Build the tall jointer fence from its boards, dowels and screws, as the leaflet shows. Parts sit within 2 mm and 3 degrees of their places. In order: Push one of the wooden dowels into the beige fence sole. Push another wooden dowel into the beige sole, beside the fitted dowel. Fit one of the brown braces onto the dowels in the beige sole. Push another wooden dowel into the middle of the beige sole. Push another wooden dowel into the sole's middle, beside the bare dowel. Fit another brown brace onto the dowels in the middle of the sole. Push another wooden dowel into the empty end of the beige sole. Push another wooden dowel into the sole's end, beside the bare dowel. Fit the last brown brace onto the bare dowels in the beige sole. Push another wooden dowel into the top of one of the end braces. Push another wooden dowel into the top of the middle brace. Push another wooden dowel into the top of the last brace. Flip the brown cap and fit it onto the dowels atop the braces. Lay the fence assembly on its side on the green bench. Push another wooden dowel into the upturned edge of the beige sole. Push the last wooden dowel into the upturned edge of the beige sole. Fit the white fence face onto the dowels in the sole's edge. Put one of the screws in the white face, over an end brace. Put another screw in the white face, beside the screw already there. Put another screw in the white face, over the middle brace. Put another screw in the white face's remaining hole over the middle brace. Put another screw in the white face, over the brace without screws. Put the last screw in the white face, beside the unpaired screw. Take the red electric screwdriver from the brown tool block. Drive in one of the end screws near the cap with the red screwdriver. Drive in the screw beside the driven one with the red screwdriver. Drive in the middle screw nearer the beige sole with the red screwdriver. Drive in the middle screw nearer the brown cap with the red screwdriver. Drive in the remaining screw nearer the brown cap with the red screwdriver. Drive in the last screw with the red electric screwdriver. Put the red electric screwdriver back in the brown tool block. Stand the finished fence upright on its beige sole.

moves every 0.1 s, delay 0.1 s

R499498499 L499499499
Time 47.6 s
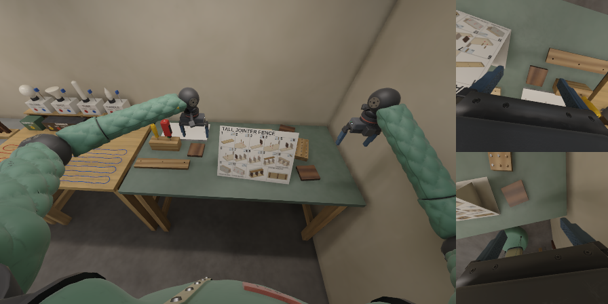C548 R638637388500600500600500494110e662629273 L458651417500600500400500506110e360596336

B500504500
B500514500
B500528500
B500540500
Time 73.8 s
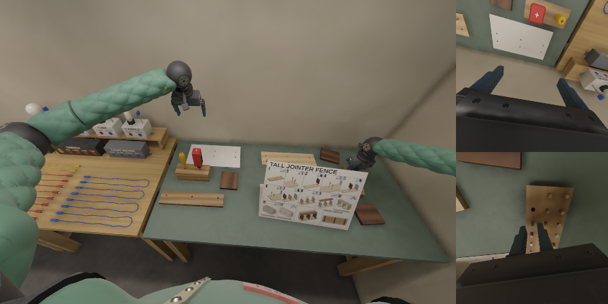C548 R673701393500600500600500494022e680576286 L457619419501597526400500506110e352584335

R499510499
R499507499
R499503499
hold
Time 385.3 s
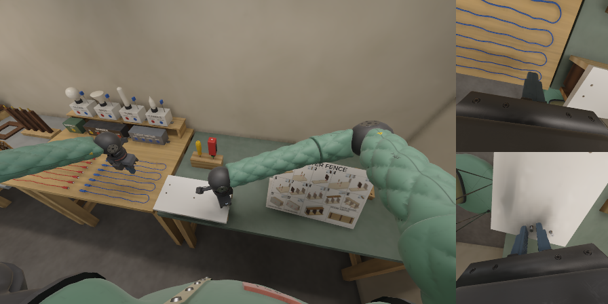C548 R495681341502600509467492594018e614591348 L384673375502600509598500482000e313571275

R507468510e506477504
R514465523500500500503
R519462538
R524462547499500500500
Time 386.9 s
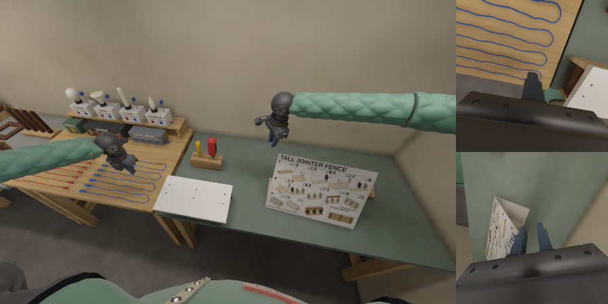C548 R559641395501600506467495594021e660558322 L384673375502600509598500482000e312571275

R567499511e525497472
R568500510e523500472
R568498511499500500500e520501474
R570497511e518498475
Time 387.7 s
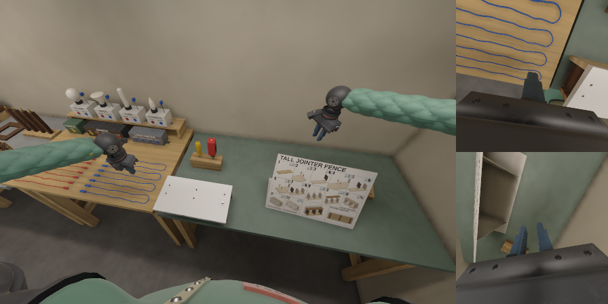C548 R611641405501600504466496594021e677556299 L383673375502600509598500482000e312572275

R568503507499500500500e507503487
R568508503e506502489
R565515496
R562520491
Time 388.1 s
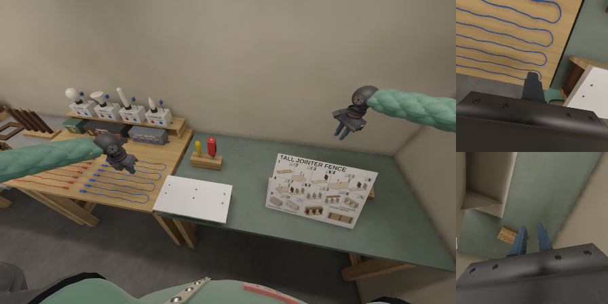C548 R643644407500600503466498594021e683556289 L383672375502600509598500482000e311571275

R558529483
R554537477499500500500e505511487
R546542472e505511486
R539543469e504512489
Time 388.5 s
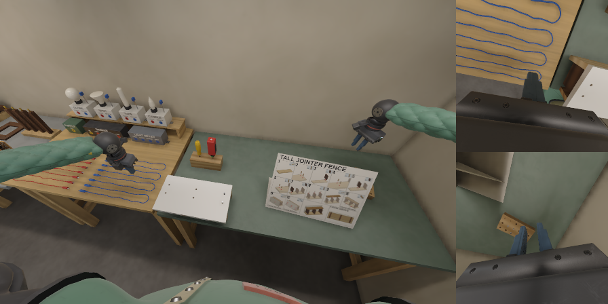C548 R665659399500600502466498594021e686560280 L383672375502600509598500482000e311571275

R537547465e504514487
R535546465
R534547465499500500500
R532546466
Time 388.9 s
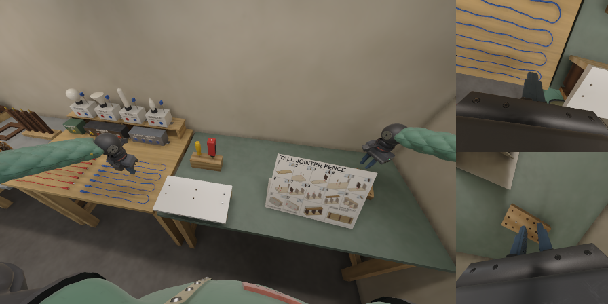C548 R678678387500600501466499594021e688564273 L383673375502600509598500482000e311572275

R527542472
R520538478
R510530488e495511512
R504522494
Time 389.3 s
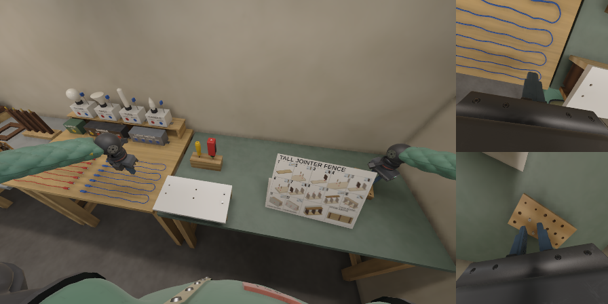C548 R689696376500600500466500594021e689570270 L383673376502600509598500482000e311572276

R500510499
hold
hold
hold
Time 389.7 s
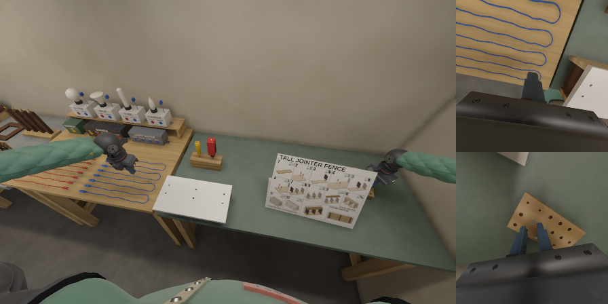C548 R689700375500600500466500594021e688571271 L383673375502600509598500482000e311572275

hold
hold
R499498500
R498498500
R498497500
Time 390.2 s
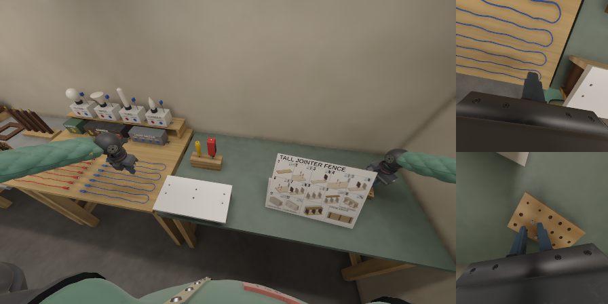C548 R689700376500600501466500594021e688571271 L383673375502600509598500482000e311572276

hold
hold
hold
R499504499
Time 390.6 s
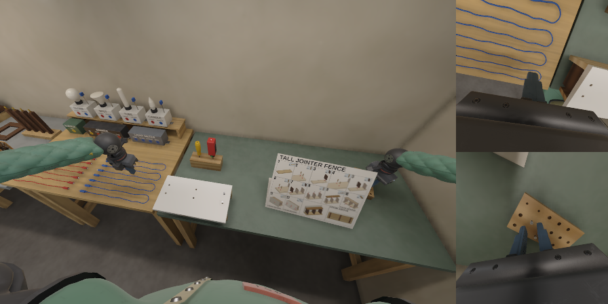C548 R689700376500600501466500594021e688571271 L383673375502600509598500482000e311572276

R498510499
R498512499
R499510499
R500510499
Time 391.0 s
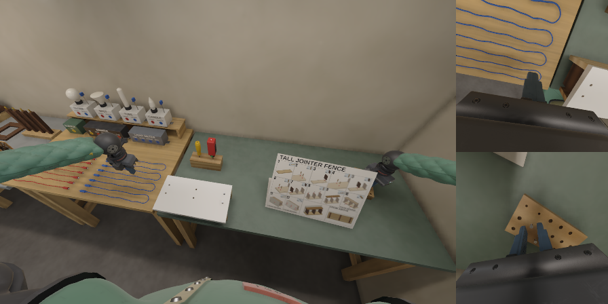C548 R689705376500600500466500594021e687574273 L383673375502600509598500482000e311572276

R500508499
R499504499
hold
hold
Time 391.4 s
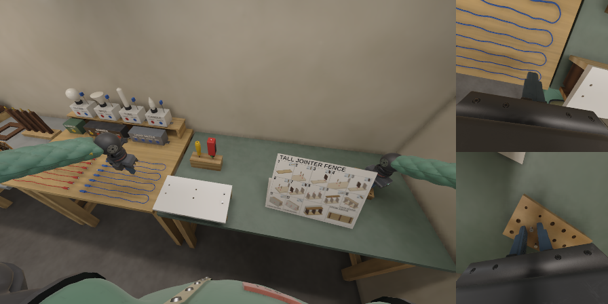C548 R689708376500600501466499594021e686575274 L383673375502600509598500482000e311572275

R499498499500500500479
hold
hold
hold
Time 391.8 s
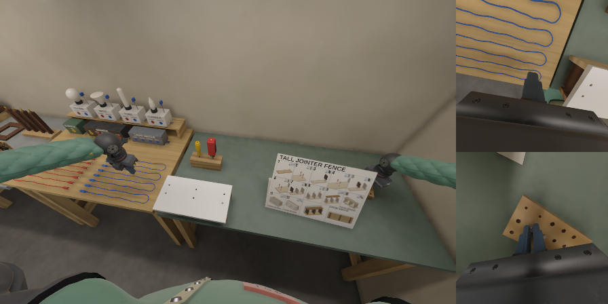C548 R689708376500600500466500594006e686575274 L383673375502600509598500482000e311572275

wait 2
R500490499
R500481498
R500477498
R500477498
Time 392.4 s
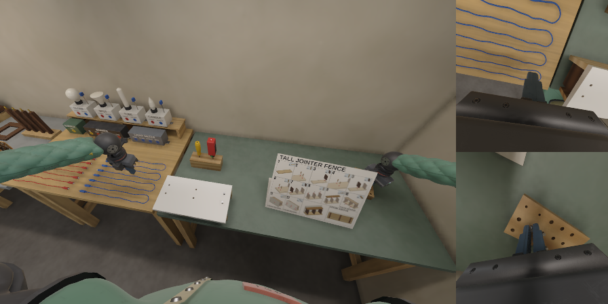C548 R689704376500600500466500594006e687574273 L383673375502600509598500482000e311572275

R498477499
R496478502e500493504
R489477510
R480476518
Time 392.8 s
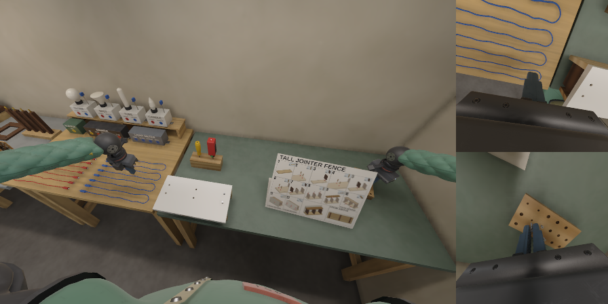C548 R688695376500600501467499594006e689570270 L383673375502600509598500482000e311572276

R470473527
R462469534
R457465539501500499500e488496534
R455464540e486494536
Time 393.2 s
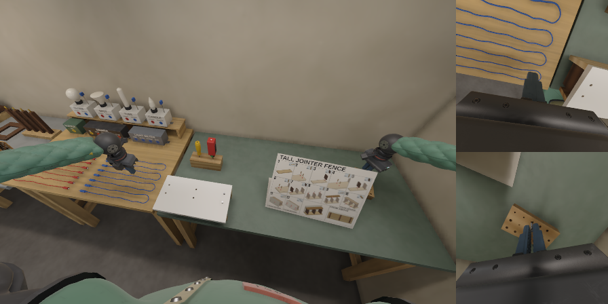C548 R674683389500600501466499594006e686567279 L383673376502600509598500482000e311572276

R451465537e484495538
R445466534e483496537
R442473527501500500500e483496535
R437476522
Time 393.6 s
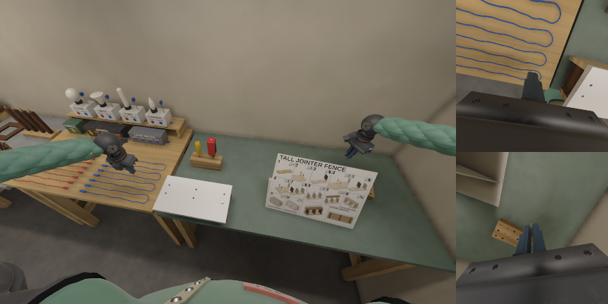C548 R657671402501600501467499594006e683564288 L383673375502600509598500482000e311571275

R433481514
R432487506e482502530
R429492499501500500500e482502529
R430495495e481503529
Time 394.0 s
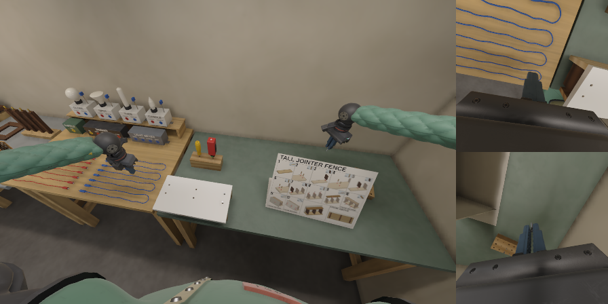C548 R630663409501600502467498594006e677563298 L383673375502600509598500482000e312571275

R429499492e480504529
R429499491e477504532
R430499490501500500500e475505533
R431499490e473507533
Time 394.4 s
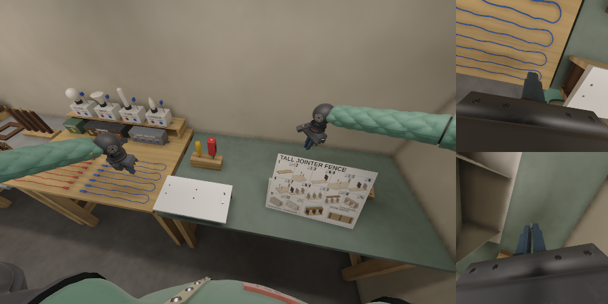C548 R600663407501600503467497594006e670564309 L383673375502600509598500482000e312571275

R429499490e470507535
R432499490e468507535
R431499490e464510536
R430498491501500501500e460509537
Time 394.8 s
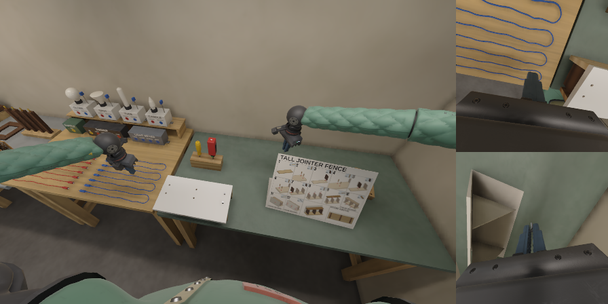C548 R567662403502600504467497594006e656566325 L383673375502600509598500482000e312571275

R431499490e458510536
R430499489501500500500e455510536
R431499490e451510536
R432498490e449509534
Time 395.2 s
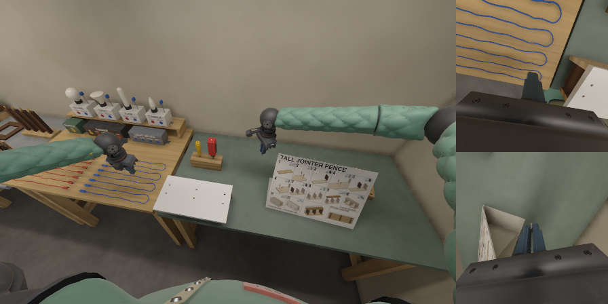C548 R541662399502600505467496594006e644568335 L384673375502600509598500482000e312571275

R430499488501500501500e447510532
R432499486
R432500481
R436501476501500500500
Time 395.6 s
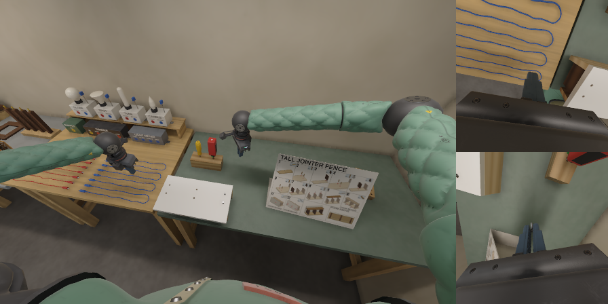C548 R512663395501600506467495594006e625571347 L384673375502600509598500482000e313571274

R439503467e447511520
R442504459501499500500
R448505452
R456507448501500500500
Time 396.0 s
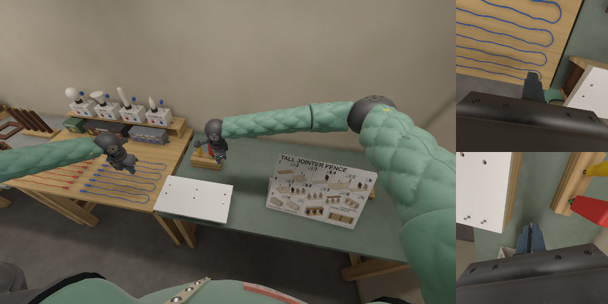C548 R486664382502600507466494594006e605575355 L384673375502600509598500482000e313571274

R460507443e459518507
R463508442e460516506
R469508448
R473509454
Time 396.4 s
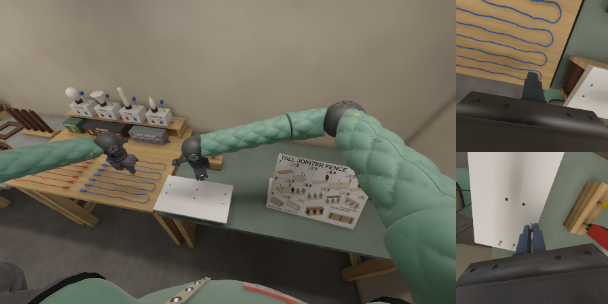C548 R469668360502600508467493594006e590581358 L385673375502600509598500482000e313571275

R483513471500500500500
R493517486
R499511496
R501504498
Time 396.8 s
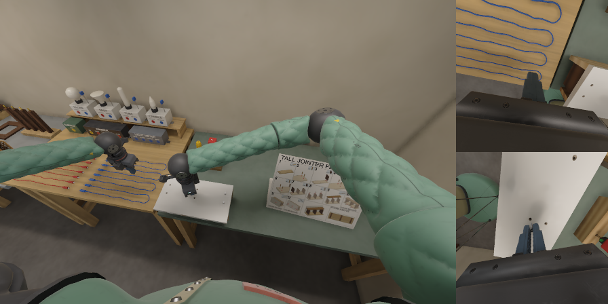C548 R461673347502600508466493594006e581588358 L385673375502600509598500482000e314572275

hold
hold
hold
hold
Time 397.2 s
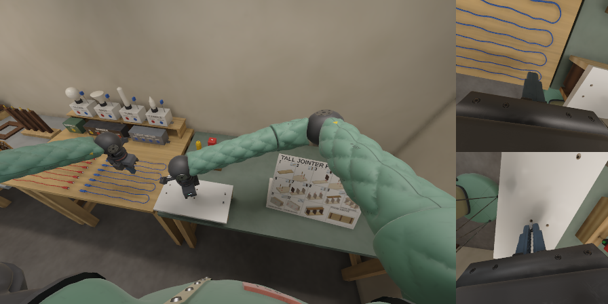C548 R460675347502600508466493594006e581589358 L385673375502600509598500482000e313572275

R502499499
R503499498
hold
hold
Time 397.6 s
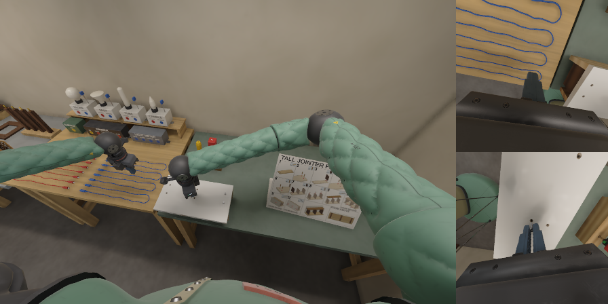C548 R461675347502600508466493594006e581589358 L385673375502600509598500482000e314572275

hold
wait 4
R501502499
R501506500501500501500
R501508500
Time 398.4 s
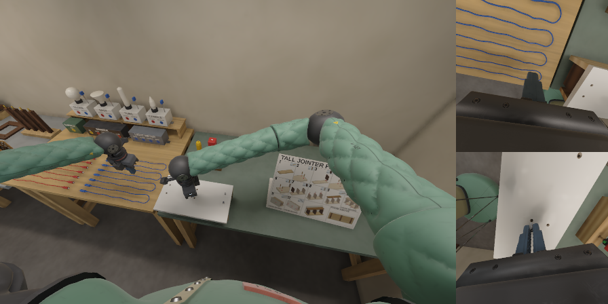C548 R461675347502600508466493594006e581589358 L385673375502600509598500482000e314572275

R501507500
R501507499
R501506499
R501504499
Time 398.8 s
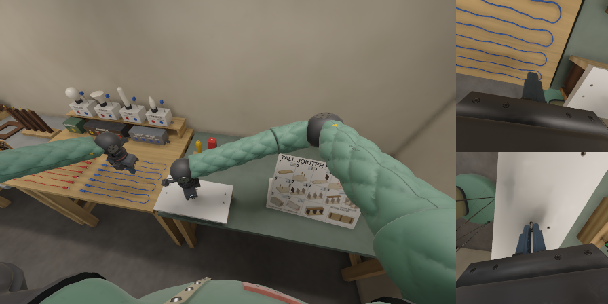C548 R461679347501600509466492594006e581592357 L385673375502600509598500482000e313572275

hold
hold
hold
R501503499
R502507500500500500512
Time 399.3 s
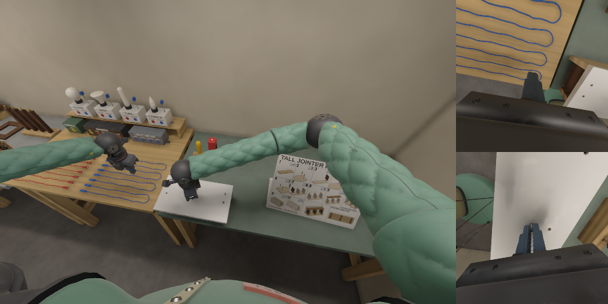C548 R461680347501600509466492594006e581592357 L385673375502600509598500482000e314572275

hold
R501501499
Re494499501
hold
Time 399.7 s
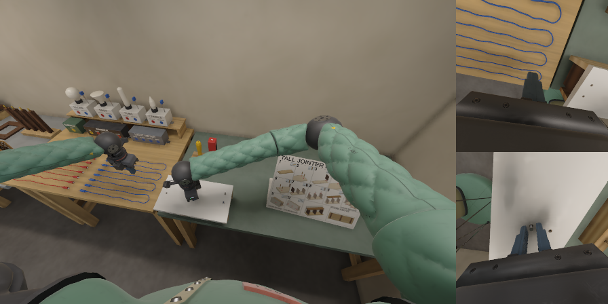C548 R461683347501600509466492594018e581593357 L385673375502600509598500482000e313572275

hold
hold
R501487498
R503476497
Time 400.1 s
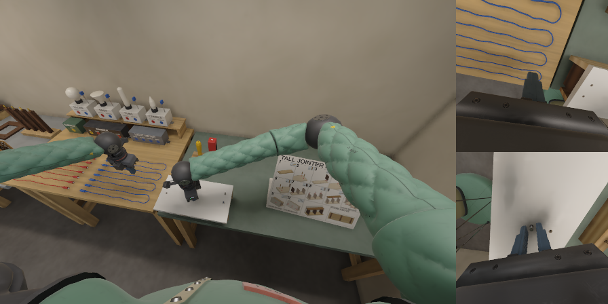C548 R461683347502600509466492594018e581593357 L385673375502600509598500482000e314572275

R513466499
R527462501
R540457504e538471500
R549455506499500500503e547466497
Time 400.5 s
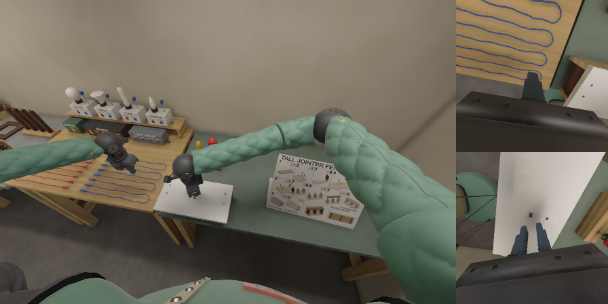C548 R469668347501600509466492594018e593582358 L385673375502600509598500482000e314572275

R551455507
R552454507
R553457506
R555459507499500500500
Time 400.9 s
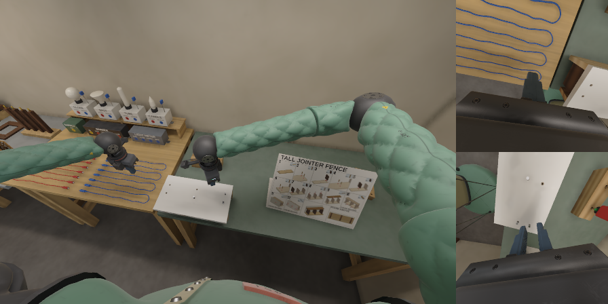C548 R486652350501600508466492594021e609571355 L385672375502600509598500482000e313571275

R558463507e556474475
R560468507e555476471
R564473508499500500500e558478465
R567479509e557483460
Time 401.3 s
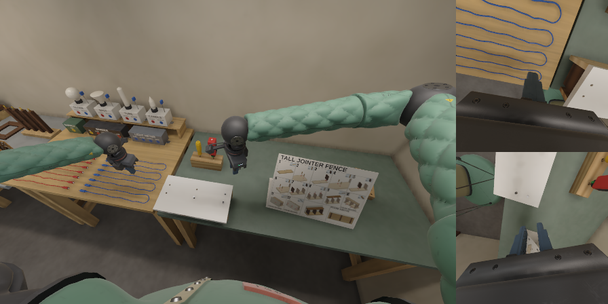C548 R510637354501600508466493594021e634560344 L384673375502600509598500482000e313571275

R567484509e554488457
R569489509499500499500e552491454
R567494508e546494454
R568498509e542498452
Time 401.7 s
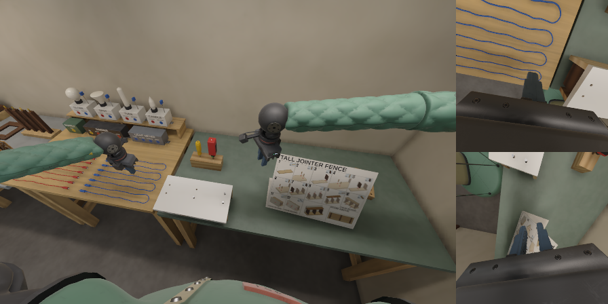C548 R540629359500600506466494594021e663553320 L384672375502600509598500482000e312571275

R569499510499500500500e540498450
R569499509e535497451
R568499509
R569498509
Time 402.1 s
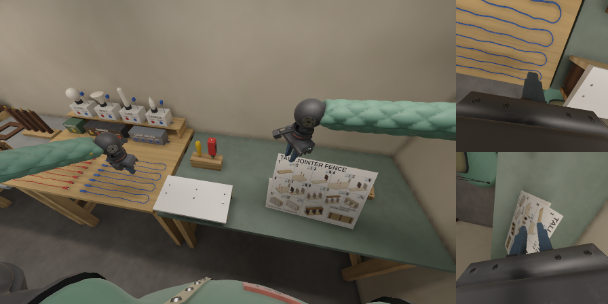C548 R565630363500600505466495594021e676552302 L383673375502600509598500482000e312572275

R568499509
R570499509499501500500e520499459
R567499509e515498465
R569499509e512499467
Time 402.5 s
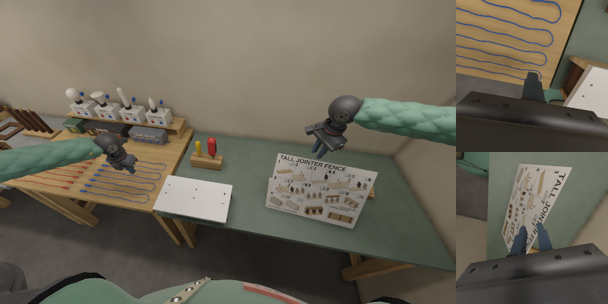C548 R597629368500600504467496594021e688552277 L383673375502600509598500482000e312572276

R567503508
R567506509500500499500
R567513509499500499500
R565518509
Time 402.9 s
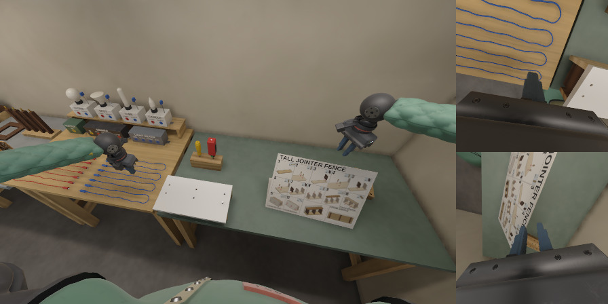C548 R621631371500600504467497594021e692553266 L383673376502600509598500482000e312572276

R562526509500500500500e502504493
R559533508500500500500e500505499
R554539507e499506504
R549543506
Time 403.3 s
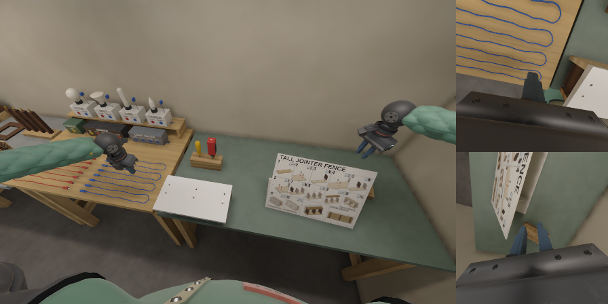C548 R648642376500600502467498594021e693554260 L383673376502600509598500482000e311572276

R545547506500500499500
R543550505
R542552505499500500500
R541551505e492515526
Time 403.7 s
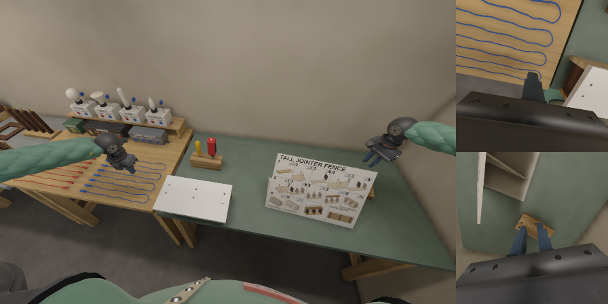C548 R668662378500600501466499594021e692559262 L383672376502600509598500482000e311572276

R541551506e490516530
R540549506
R533547504
R523542503
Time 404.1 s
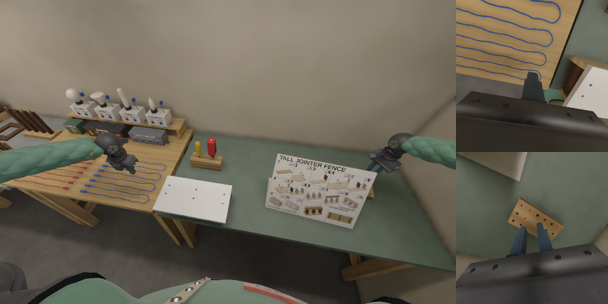C548 R688687381499600500467499594021e688568272 L383674375502600509598500482000e311572276

R512532502
R504523501500500499500
R500511500
R498503499
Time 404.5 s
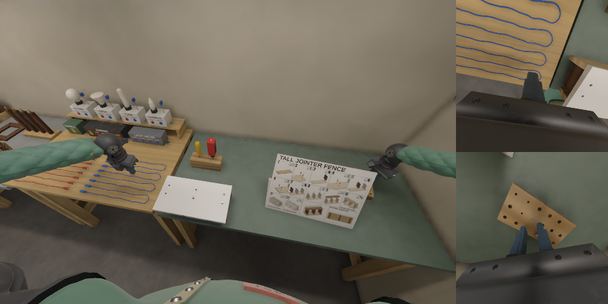C548 R693699382499600500467500594021e686573276 L383673375502600509598500482000e311572275

hold
hold
hold
hold
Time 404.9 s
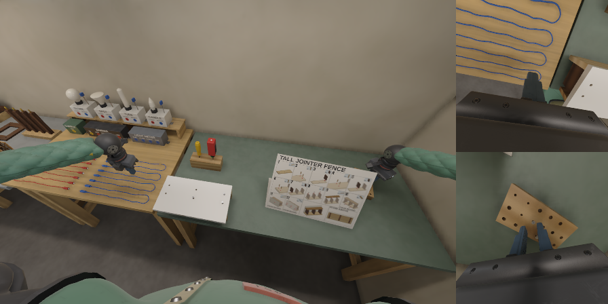C548 R693701382500600500467500594021e686573277 L383673375502600509598500482000e311572276

hold
R498498500
hold
hold
hold
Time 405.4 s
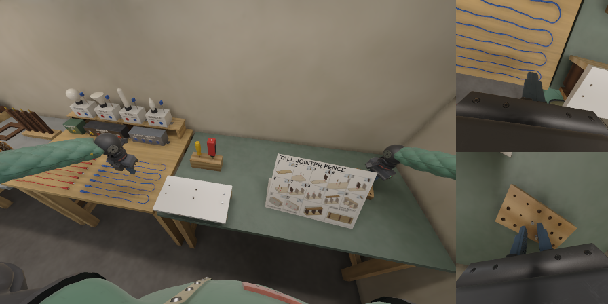C548 R692701382500600500467500594021e686573277 L383673375502600509598500482000e311572275

R499506499e495504512
R498514500
R498517500
R499514499
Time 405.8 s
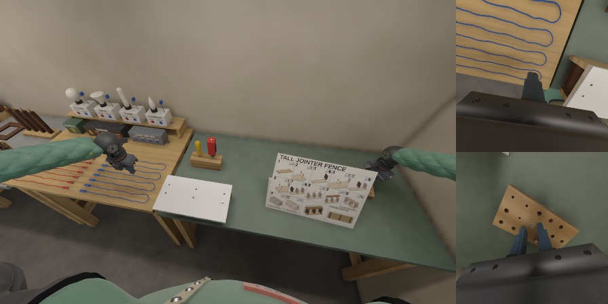C548 R692704383500600500467500594021e685573279 L383672375502600509598500482000e311571275

R500508499
R500501499
hold
R499498498500500500479
